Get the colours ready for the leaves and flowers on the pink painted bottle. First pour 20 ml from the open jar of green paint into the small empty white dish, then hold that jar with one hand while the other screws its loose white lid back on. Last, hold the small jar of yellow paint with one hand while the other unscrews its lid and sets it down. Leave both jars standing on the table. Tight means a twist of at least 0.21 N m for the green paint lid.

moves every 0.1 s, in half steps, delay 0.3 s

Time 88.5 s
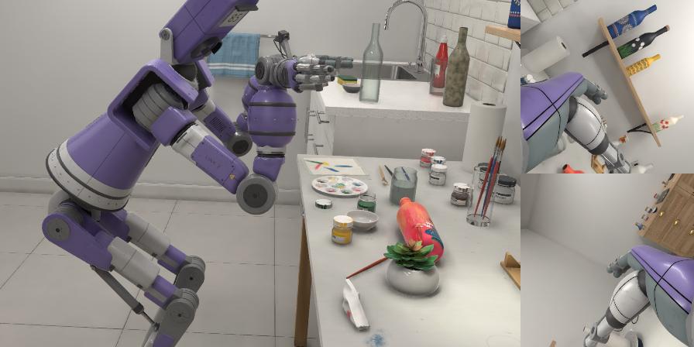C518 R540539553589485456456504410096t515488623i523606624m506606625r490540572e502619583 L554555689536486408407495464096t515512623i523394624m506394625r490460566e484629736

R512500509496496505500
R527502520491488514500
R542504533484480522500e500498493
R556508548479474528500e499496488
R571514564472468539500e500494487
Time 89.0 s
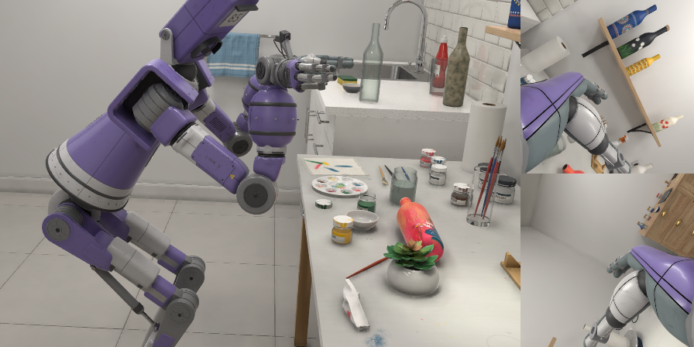C518 R542539555591488460460499408096t515488623i523606624m506606625r490540566e502619583 L554555689536486408407495464096t515512623i523394624m506394625r490460566e484629736

R577522579465462544500e500492487
R581534594457454550500e499494486
R579550608451448555500e500494483
R572568619445444557500e498492481
R559582621442442556500e497492480
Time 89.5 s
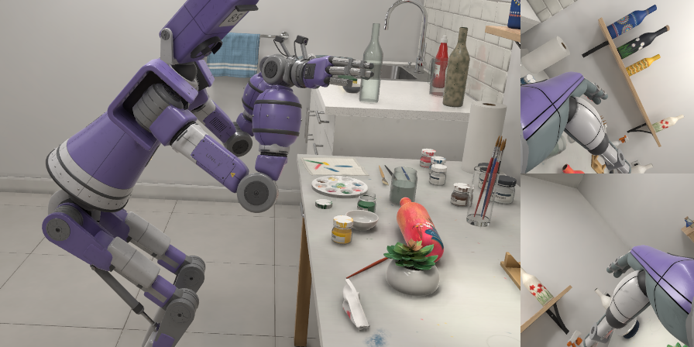C518 R562545575598517490497464407096t515488623i523606624m506606625r490540566e502618579 L554555689536486408407495464096t515512623i523394624m506394625r490460566e484629736

R544598625439436559500e497490480
R525606619439432556500e497490480
R507614612440428553500e497490480
R487618600443428548500e497490480
R472618589448426547500e497490480
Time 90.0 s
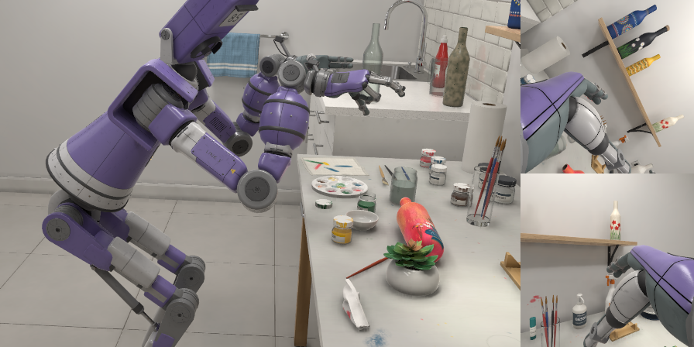C518 R575571608572567516566441453096t515488623i523606624m506606625r490540566e502615575 L554555689536486408407495464096t515512623i523394624m506394625r490460566e484629736

R461612574452428543500e497490480
R452600559460432537500e497490482
R447588545470436533500e495492484
R444576535476440531500e496492485
R448562527483448528500e498494487
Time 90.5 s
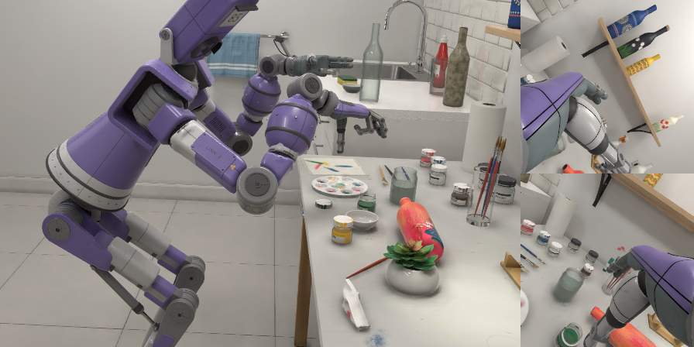C518 R566602630529595509591470530096t515488623i523606624m506606625r490540566e501613570 L554555689536486408407495464096t515512623i523394624m506394625r490460566e484629736

R456546518488456521500e499494488
R464536512493466518500e498496491
R472526509495476514500e498496494
R481516504496484508500
hold
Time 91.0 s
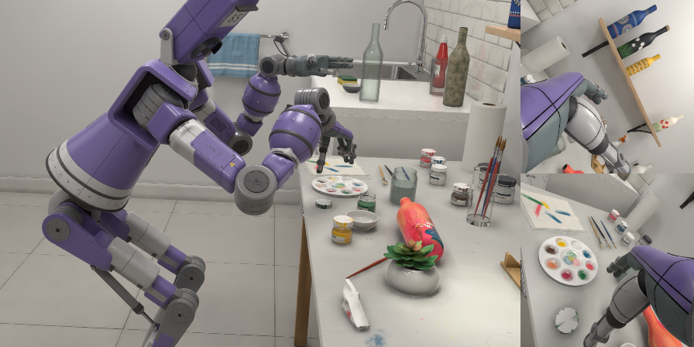C518 R552618636504600501571496570096t515488623i523606624m506606625r490540566e500611566 L554555689536486408407495464096t515512623i523394624m506394625r490460566e484630736

R499502498501498502500
R500500500
hold
Ri500498501 Li500502501
R500516500t500506501i500491501m500494500 L499516496504498502500t500494501i500509501m500506500
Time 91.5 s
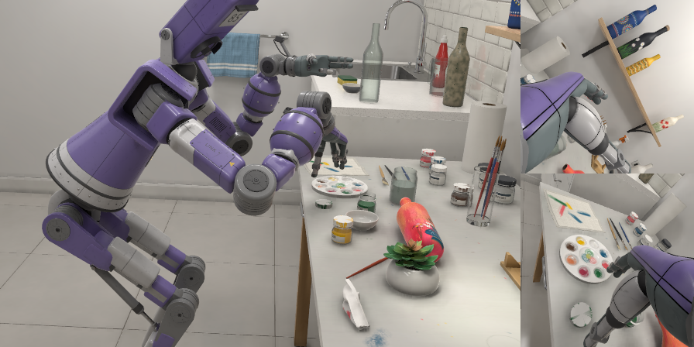C518 R550620637500600500566500575096t515488623i523606624m506606625r490540566e500611566 L554555689536486408407495464096t515512623i523394624m506394625r490460566e484629736

R500542500t500511501i500486501m500488500 L499542488512494506500t500489501i500514501m500512500
R500556500498500501500t500511501i501488500m500488500 L498570481520490510500t500489501i501512500m500512500
R500556500t500508500i501497500m500489500 L496592475527486512500t500492500i501503500m500511500
R500540500t500505500i500497500m500495500 L496604471531486514500t500495500i500503500m500505500
R500518500t500502500i500499500m500499500 L497608470532486516500t500498500i500501500m501500500
Rt500511501i499493500m500496500r500500498 L499610468532484516500t500489501i499507500m500504500r500500498
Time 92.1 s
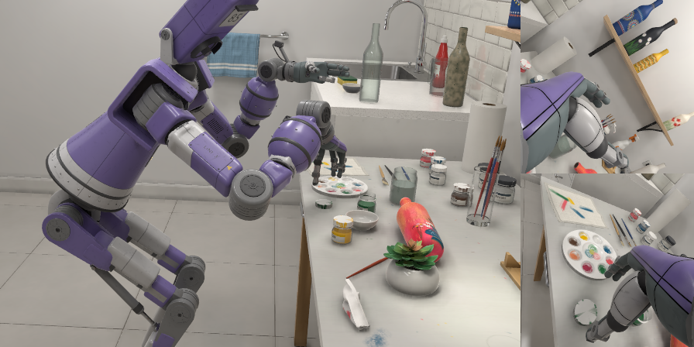C518 R550628637499600500566501575079t515499624i524591625m506594625r490540566e496616565 L554566686542498409409495458079t515501624i524409625m506406625r490460566e477634736

Rt500502500i500499500m500499500r500499500 L498610467532484516500t500498500i500501500m500501500r500500499
Rt500508500i500497500m500496500r500500499 L499610466530484517500t500492500i500502500m500504500
Rt500497500i500502500m500501500r500500501 L505614464529486516500t500503500i500498500m500499500r500500501
Rt500497500 L511608462521490512500t500503500e473526468
L518600461516492508500m500499500e475522466
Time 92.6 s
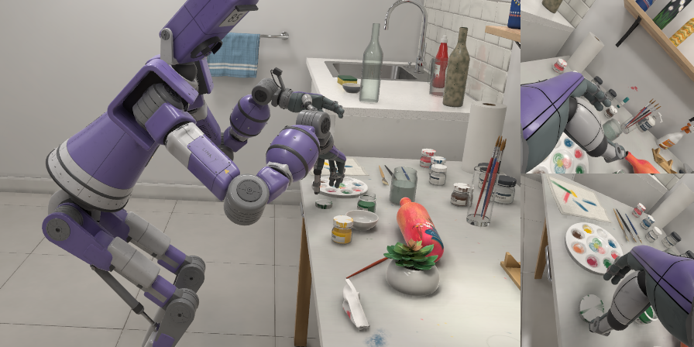C518 R550632637500600500566501575066t515507625i523587626m506589625r490540565e495617565 L553597678552530420417497444066t515493625i523413626m506411625r490460565e468641731

L520582467511494504500e480518467
L518564471
L513542480501500502500
L507516492
hold
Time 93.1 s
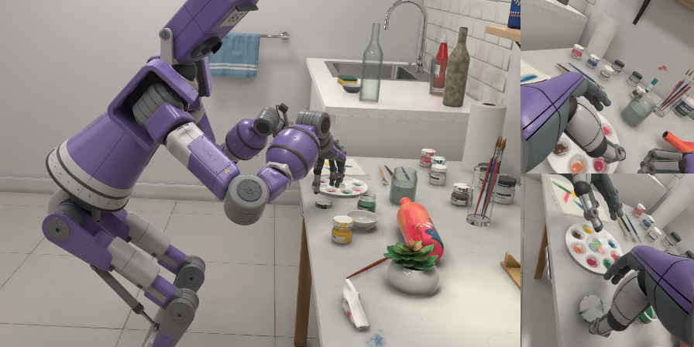C518 R550632637500600500566501575069t515505625i523589626m506589625r490540566e495617565 L557624669555547431422500437069t515495625i523411626m506411625r490460566e462647723

hold
hold
hold
R500518500
R499536498
R498544497
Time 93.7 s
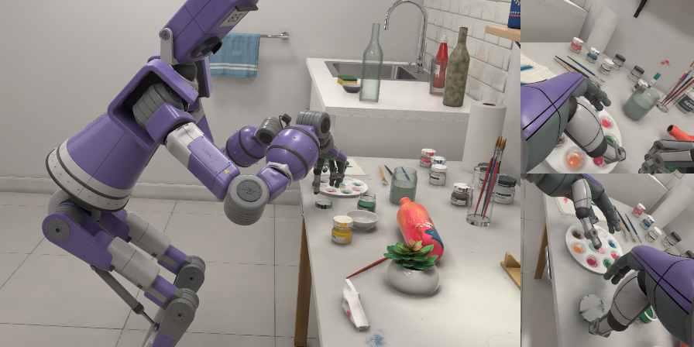C518 R550632637500600500566501575069t515505625i523589626m506589625r490540566e495617565 L559627667555547431422500438069t515495625i523411626m506411625r490460566e461647722

R498542497
R500532497
R499522498
R500510500
hold
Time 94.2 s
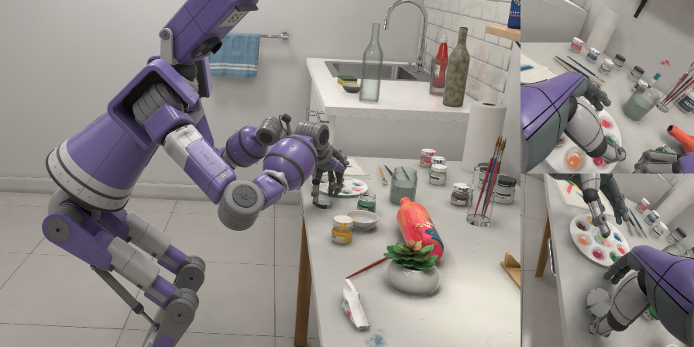C518 R549641636499600500566501575069t515505625i523589626m506589625r490540566e491621564 L559627667555547431422500438069t515495625i523411626m506411625r490460566e461647722

hold
Rt500501500i500498500m500497500
Rt500503500i500496500m500495500
Rt500504500
Ri500496500m500495500
Rt500503500i500496500m500495500
Rt500503500i500496500m500495500
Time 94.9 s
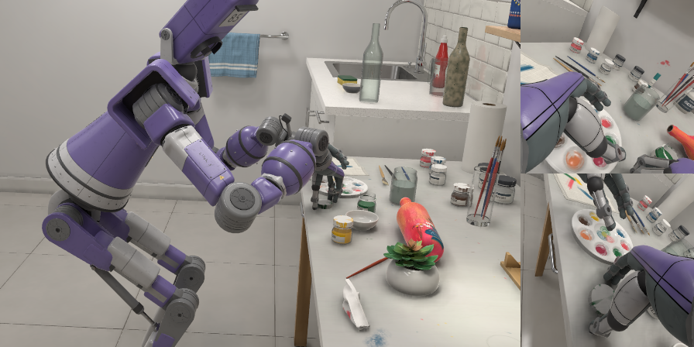C518 R549643636500600500566500575065t515506625i523586626m506586625r490540566e491622564 L559627667555547431422500438069t515495625i523411626m506411625r490460566e461647722

Rt500503500i500495500m500495500
Rt500504500i500495500m500495500
Rt500504500i500495500m500495500
Rt500504500i500495500m500495500
Rt500504500i500494500m500495500
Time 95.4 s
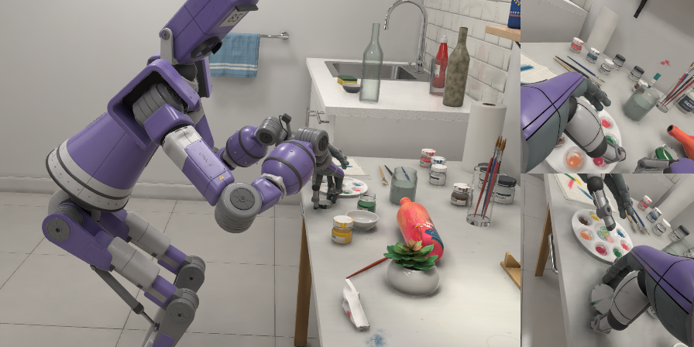C518 R549643636500600500566500575054t515511625i523580626m506579625r490540566e491622564 L559627667555547431422500438069t515495625i523411626m506411625r490460566e461647722

Rt500505500i500494500m500495500
Rt500500499i500494500m501500500
Rt500507499i500496499m500497499
Rt501523495i499490497m500490496r500500498
Rt503538489i498483495m499483494r500500497
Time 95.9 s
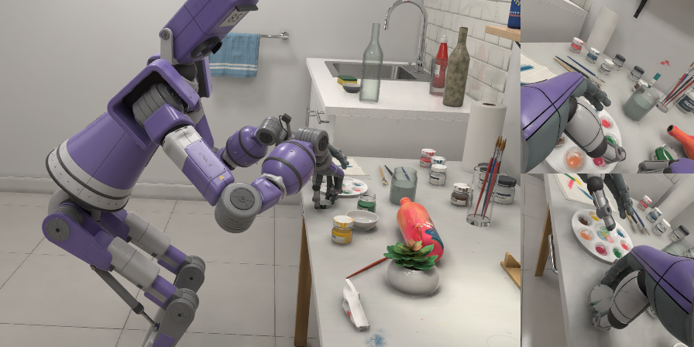C518 R549643636500600500566500575043t515515625i524573626m506573626r490540566e491622564 L559627667555547431422500438069t515495625i523411626m506411625r490460566e461647722

R500496497t504541486i498480494m499481493r500500497
R501476492t504540486i498479494m499480493r500500497
R500452483r500500497 L502502496
R501432472500502497500r500500497 L508506477
R502422459498502494500r500500497 L515510454
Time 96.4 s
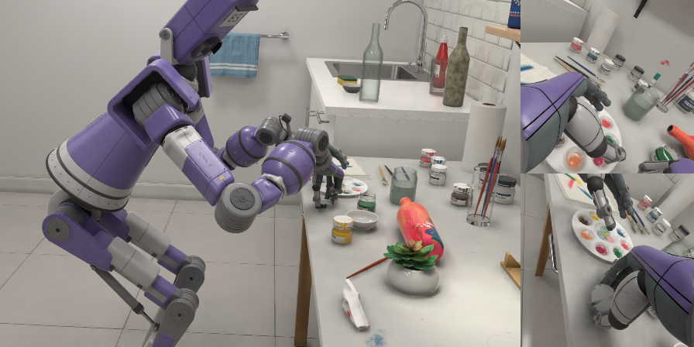C518 R549643636499600500566501575038t515518624i524572625m505571625r490540563e491621563 L559627667555547431422500438069t515495625i523411626m506411625r490460566e461647722

R500426440496500488500 L524514429
R498442424497500482500r500501497 L529516416e539500446
R497464412496502475500 L529518413e554486472
R496480405493504470500 L529518416e561478484
R496490405492504469500r500501499 L524514432e553480487
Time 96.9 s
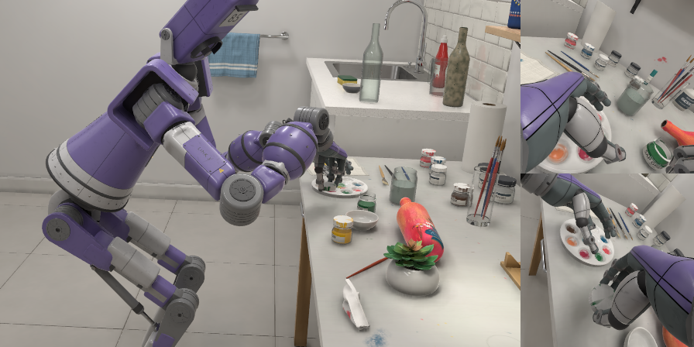C518 R550625624507600498566497575038t515518624i525571625m505571625r490540559e490613554 L563630656555547431422500438069t515495625i523411626m506411625r490460566e467648710

R498494404492502469500 L517510450e540484487
R498496401493502468500 L510506473e522490493
R497496400493504468500i496478493r500501499
R496496405492504469500e397426443
R499496408493504470500e406390448
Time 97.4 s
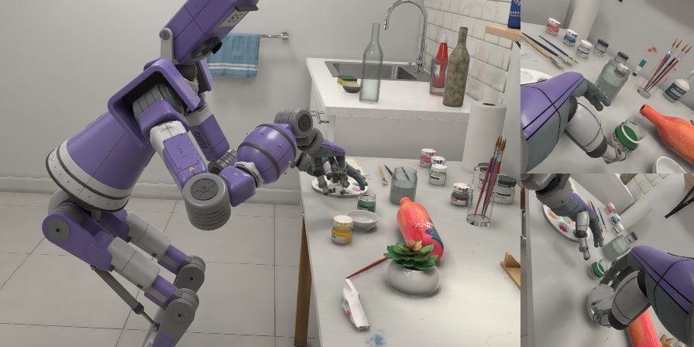C518 R550620598534594491566483574038t515518624i525571625m505571625r490542556e467607535 L569634637555547431422500437069t515495625i523411626m506411625r490460566e479644707

R501494424494502475500e431366462
R500496450496500481500e467352480 L500500500
R500498473497500490500e486396495
Re497462500
R500500497
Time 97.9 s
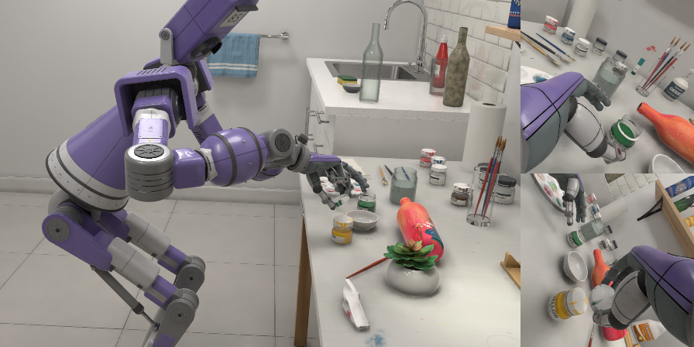C518 R550618575557581484562471573038t515518624i523572625m505571625r490543555e446576523 L569634637555547431422500438069t515495625i523411626m506411625r490460566e479644707

hold
hold
L512516489e511494502
L523532478e522488499
R500500500 L528534471e522490486
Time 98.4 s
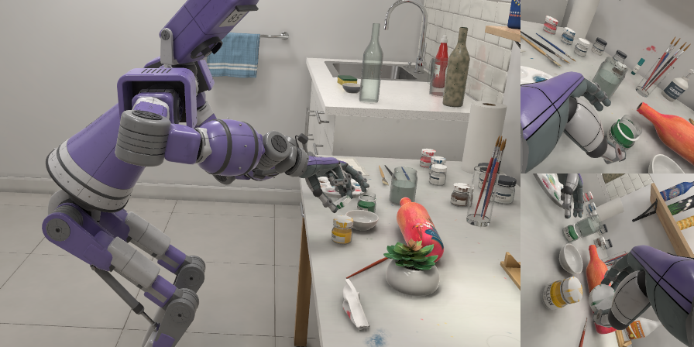C518 R550618572559579484561470573038t515518624i523572625m505571625r490543555e446571523 L569634637555547431422500438069t515495625i523411626m506411625r490460566e479644707

Re497502500 L528528467e517492472
L524518469
L519510478
L510504490
hold
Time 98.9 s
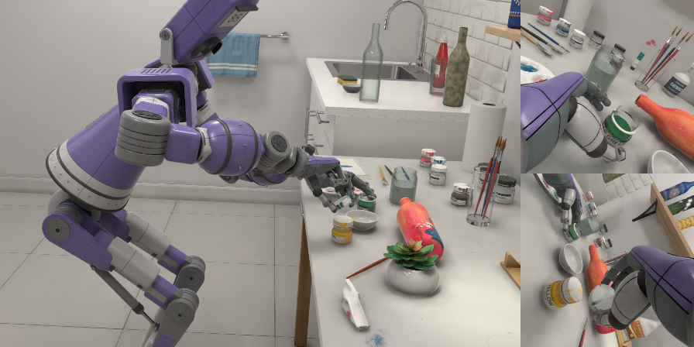C518 R550618572559579484561470573038t515518624i523572625m505571625r490543555e445572523 L575641630555547431422500438069t515495625i523411626m506411625r490460566e484641702

hold
hold
Lt500496500i500504500m500505500
hold
Li500504500m500505500
Lt500497500i500504500m500505500
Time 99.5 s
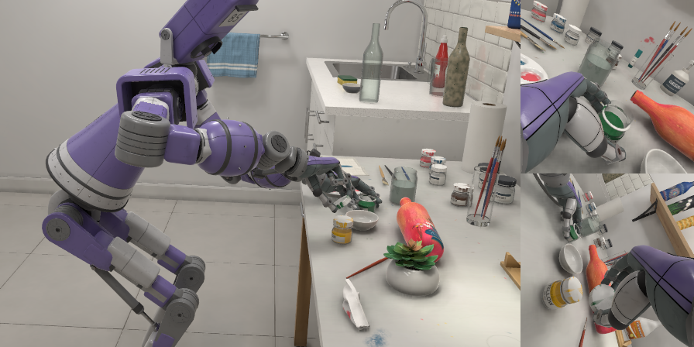C518 R550618572559579484561470573038t515518624i523572625m505571625r490543555e445572523 L577642628555547431422500438069t515495625i523411626m506411625r490460566e485641701

Lt500497500i500504500m500505500
Lt500497500i500504500m500505500
Lt500496500i500504500m500505500
Li500505500m500505500
Lt500496500i500505500m500505500
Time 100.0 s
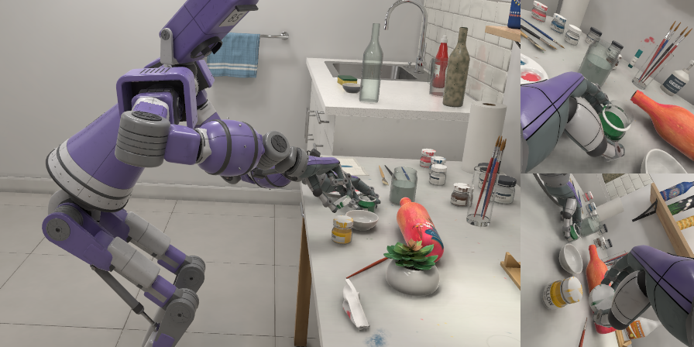C518 R550618572559579484561470573038t515518624i523572625m505571625r490543555e445572523 L577642628555547431422500438056t515490625i523418626m506420625r490460566e485641701

Rt503539486m501480492 Lt500496500i500505500m500505500
Lt500501500i500506500m500501500
Li500506500
Lt500498499i500501499m500502499
Lt500489499i500502499m500505499r500500499
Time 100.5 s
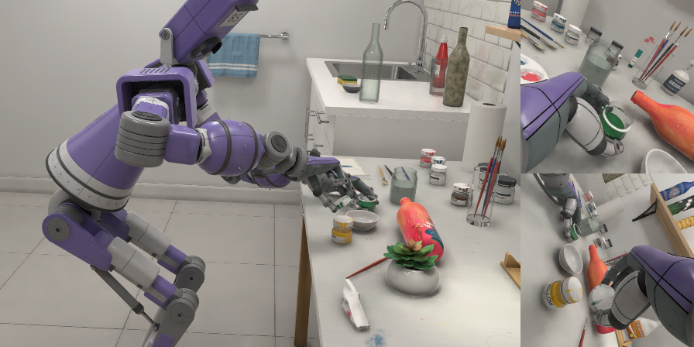C518 R550618572559579484561470573038t515518624i523572625m506571625r490543555e445572523 L577642628555547431422500438046t515487625i523425626m506425626r490460566e485641701

Lt501481498i500505499m500508498r500500497
Lt501479497i499509499m500509498
L500488500i499509498m500510497r500500497
L500468500t501480497i499511498m500511497r500500497
L500452493504504499500
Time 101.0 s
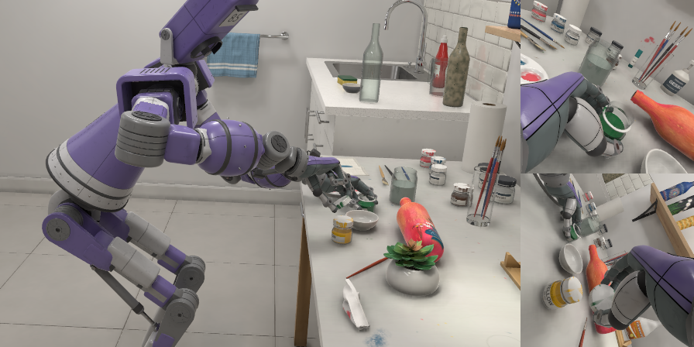C518 R550618572559579484561470573038t515518624i523572625m506571625r490543555e445572523 L577642628555547431422500438044t515485624i524427625m506426625r490460564e485641701

L497446482516512498500i499510498r500500497e535476504
L495456474526518498500e542468506
L493474468530522497500t502479496r500499497e538468504
L492490466530524497500
L492492466532526496500
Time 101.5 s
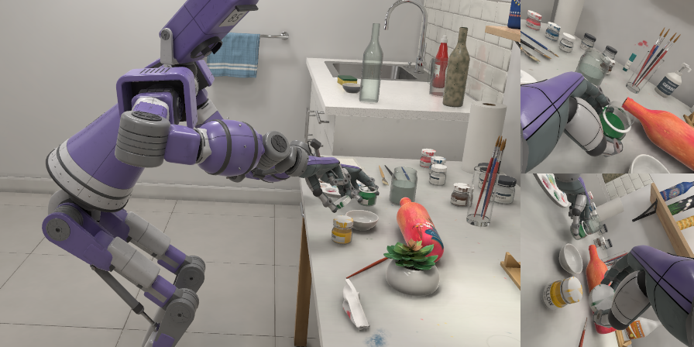C518 R550618572559579484561470573038t515518624i523572625m506571625r490543555e445572523 L576632625552552432418506442043t515485625i524428625m507427625r490460560e491636700

L493494468532524496500r500499498
L493496470533522498500
L495498476535516496500
L496498485537510492500e527472490
L498502494537504490500e523474488
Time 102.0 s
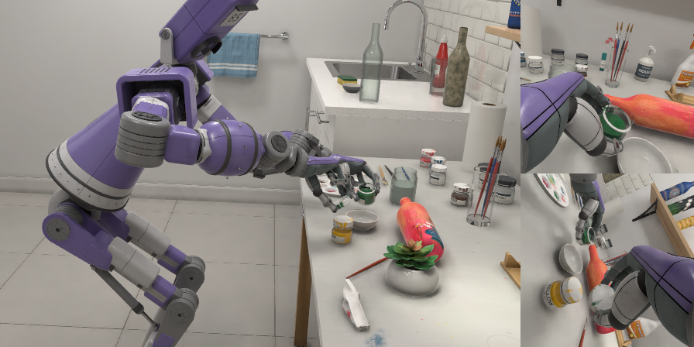C518 R550618572559579484561470573038t515518624i523572625m506571625r490543555e445572523 L574630617540570440409522466043t515485625i524428625m507427625r490458556e500629699

L500502497537502490500
L499502496537500490500
L498506497540500490500
L498504497531500492500
hold
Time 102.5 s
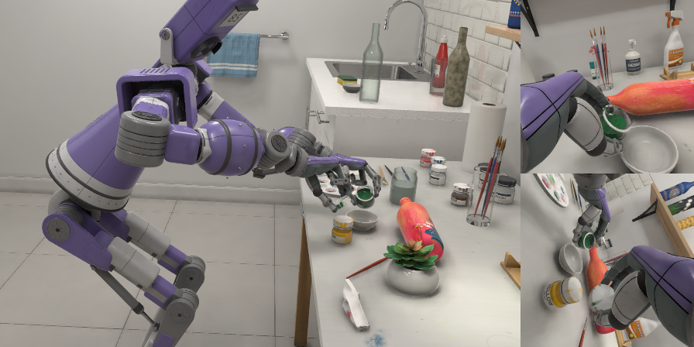C518 R550618572559579484561470573038t515518624i523572625m506571625r490543555e445572523 L573631615542583464409539482043t515485625i524428625m507427625r490458556e505622695

hold
L500498500500500500500
hold
L500500500
hold
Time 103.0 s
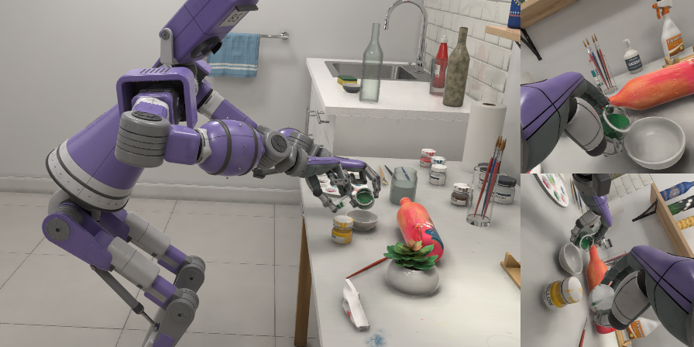C518 R550618572559579484561470573038t515518624i523572625m506571625r490543555e445572523 L573631615547586479412546490043t515485625i524428625m507427625r490458556e506620693

hold
hold
hold
hold
hold
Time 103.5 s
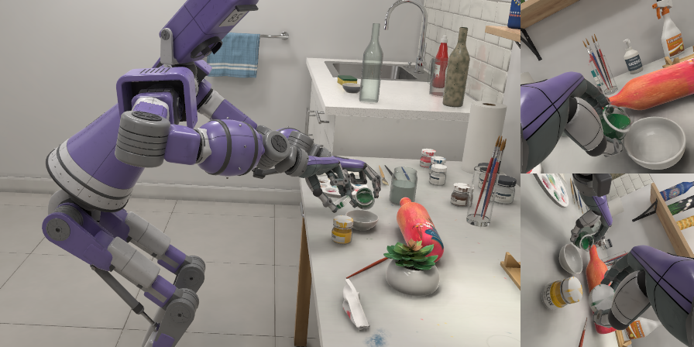C518 R550618572559579484561470573038t515518624i523572625m506571625r490543555e445572523 L573631615547586479412546490043t515485625i524428625m507427625r490458556e506620693

hold
L502496499510500497500
L503496498519500496500e512482489
L504496495522500493500
L502498496522500493500
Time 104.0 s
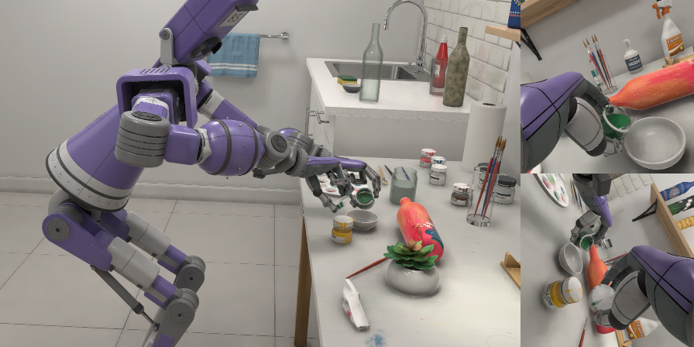C518 R550618572559579484561470573038t515518624i523572625m506571625r490543555e445572523 L573631615547586480412546490043t515485625i524428625m507427625r490458556e507620692

L499498496522500493500
L498498497522500493500
L498498494522500493500e514474485
L498500494522500496500t503479496r500499500e519464488
L498498494519500496500e515468486
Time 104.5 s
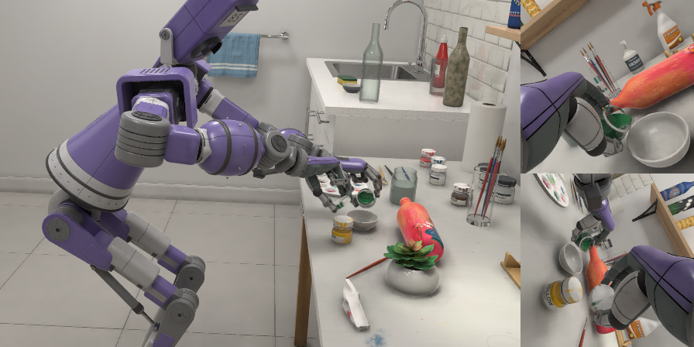C518 R550618572559579484561470573038t515518624i523572625m506571625r490543555e445572523 L574631615552585498415552500043t515485625i524428625m507427625r490458556e509616688

L499500496518500494500e512474486
L499500496516500495500
L499498496515500496500e508482487
L496498495513500498500
L498500497510500497500t500479496m499510497
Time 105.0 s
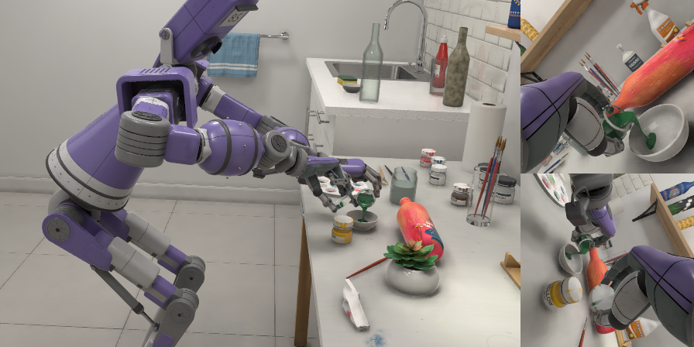C518 R550618572559579484561470573038t515518624i523572625m506571625r490543555e445572523 L574630614557581514418556511043t517485625i524428625m507427625r490457556e512609684

L499502498509500498500
L502500499506500498500
hold
hold
hold
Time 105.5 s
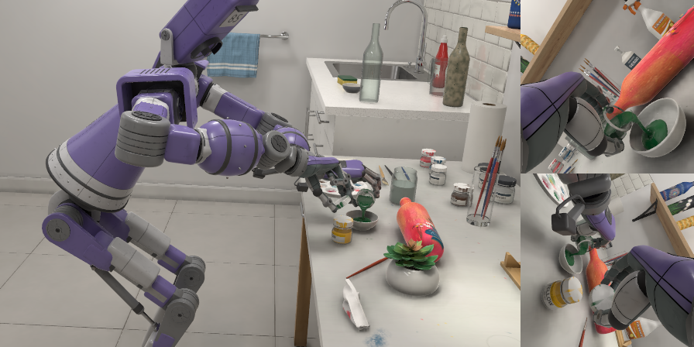C518 R550618572559579484561470573038t515518624i523572625m506571625r490543555e445572523 L574630613559577522419557516043t517485625i524428625m506427625r490457556e513606682

hold
hold
hold
Rt504540486 Lt499479496
hold
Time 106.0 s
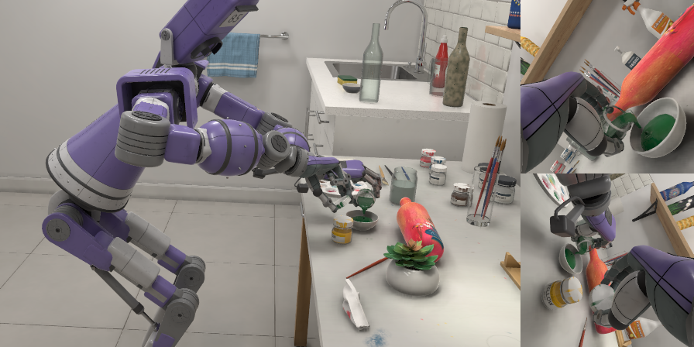C518 R550618572559579484561470573038t515518624i523572625m506571625r490543555e445572523 L574630613560577523420557517043t517485625i524428625m506427625r490457556e513606682

hold
hold
hold
hold
hold
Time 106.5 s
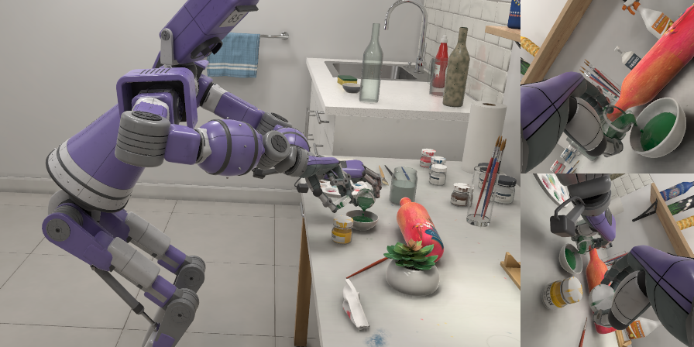C518 R550618572559579484561470573038t515518624i523572625m506571625r490543555e445572523 L574630613560577523420557517043t515485624i524428625m506427625r490457556e513606682

hold
hold
hold
hold
hold
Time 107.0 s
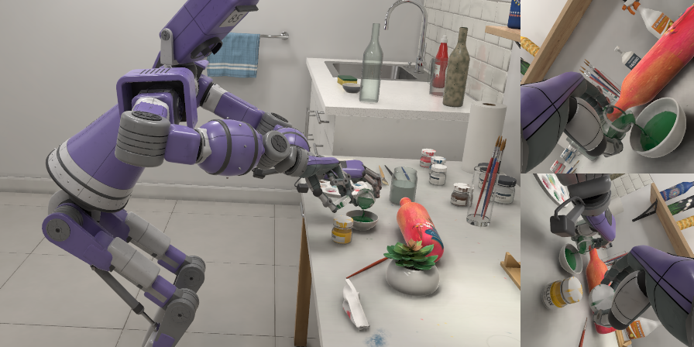C518 R550618572559579484561470573038t515518624i523572625m506571625r490543555e445572523 L574630613560577523420557517043t515485624i524428625m506427625r490457556e513606682

hold
hold
hold
hold
hold
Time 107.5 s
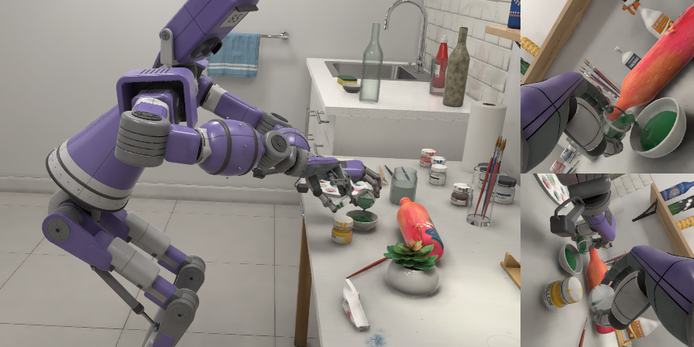C518 R550618572559579484561470573038t515518624i523572625m506571625r490543555e445572523 L574630613560577523420557517043t515485624i524428625m506427625r490457556e513606682

hold
hold
hold
hold
hold
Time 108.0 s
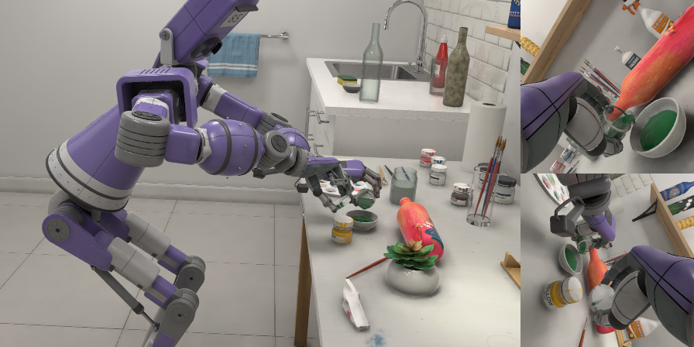C518 R550618572559579484561470573038t515518624i523572625m506571625r490543555e445572523 L574630613560577523420557517043t515485624i524428625m506427625r490457556e513606682

hold
hold
L500500503488500504500
L500500507475500506500e505498526
L503500510467500510500
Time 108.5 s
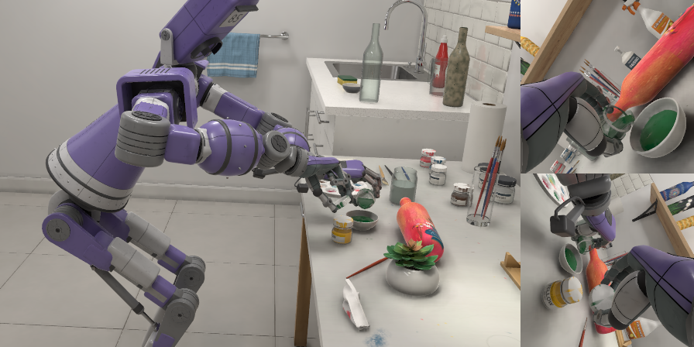C518 R550618572559579484561470573038t515518624i523572625m506571625r490543555e445572523 L574630613560577523420557517043t515485624i524428625m506427625r490457556e513606682

L504500512466500511500e505500536
L503502510466500511500e502506536
L503500508464500509500e498512534
L502502506463500510500
L502500506464500509500
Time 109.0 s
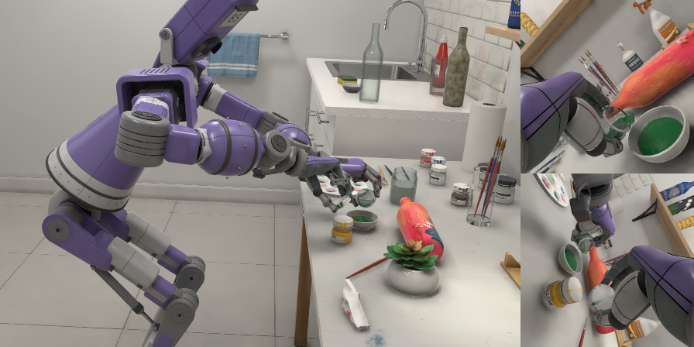C518 R550618572559579484561470573038t515518624i523572625m506571625r490543555e445572523 L574630615553585502415553503043t515485624i524428625m506427625r490457556e514607690

L500500507469500508500
L501498504473500508500
L501498502484500505500
Rt505540486
hold
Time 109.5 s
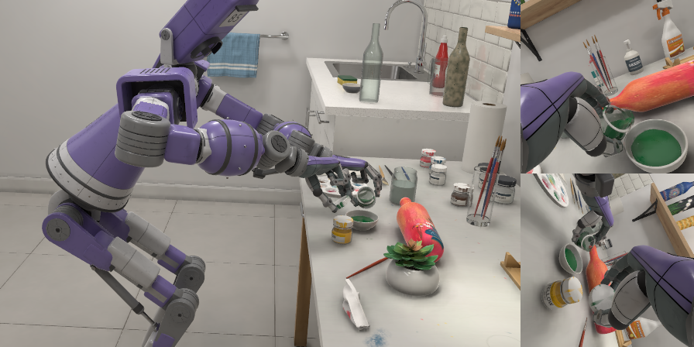C518 R550618572559579484561470573038t515518624i523572625m506571625r490543555e445572523 L574631615546585475411544487043t515485624i524428625m506427625r490457556e511613698

hold
hold
hold
hold
hold
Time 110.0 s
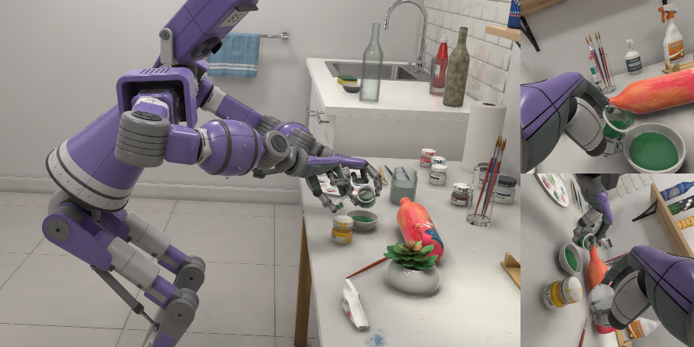C518 R550618572559579484561470573038t516518624i523572625m506571625r490543555e445572523 L574630615544585471410542485043t515485624i524428625m506427625r490457556e511613698

hold
hold
hold
R502500506495488504500 L501500502491500502500
R504500512493476508500e506566501 L500500503484500505500
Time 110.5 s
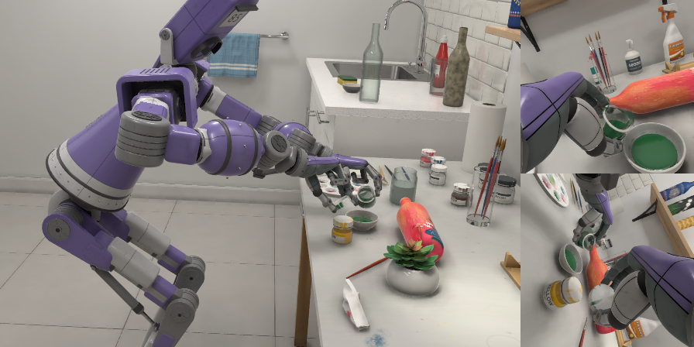C518 R550618572559579484561470573038t516518624i523572625m506571625r490543555e445572523 L574630615544585471410542485043t515485624i524428625m506427625r490457556e511613698

R502502516493470510500 L500500503480500507500e495508514
R501498522491466512500 L500496500478500507500
R503498528488456517500 L500498500470500507500
R505498536486444521500 L500500503463500510500
R507498542486436521500 L492500506458498511500e480526527
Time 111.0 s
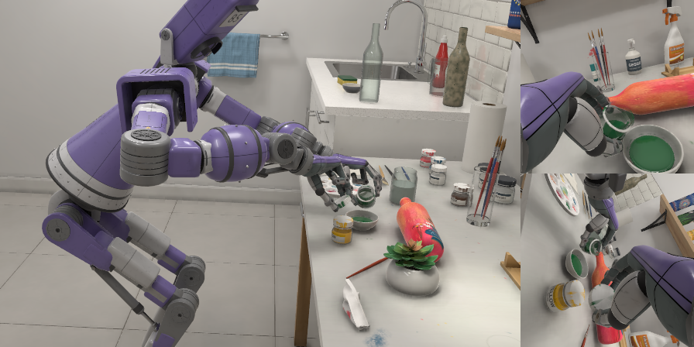C518 R550618575557582490549477584038t516518624i523572625m506571625r490543555e449587525 L574630615541582461409537481043t515485624i524428625m506427625r490457556e510615701

R506498541483436520500 L482500509458496511500
R506498541481438522500t502540486 L464502515460494510500
R506498538483440520500 L451506522459492508500
R507498540484438522500e602480559 L441516525459492508500t502479496
R507498540482438523500e597472565 L441528525463492508500
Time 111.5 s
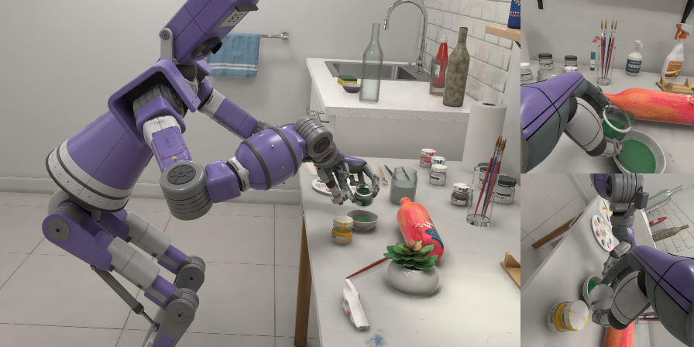C518 R551618586542591505501494600038t516518624i523572625m506571625r490543555e474601536 L571629615535568435407518469043t515485624i524428625m506427625r490457556e503624708

R507498540481438522500e590466570 L453544518475494506500
R505500544483438520500e582452569 L468554511487498502500
R507504542483440518500e569442565 L484544505496500501500
R508508544485438514500e561442571 L491530502
R506512548487436512500e556442578 L496516501
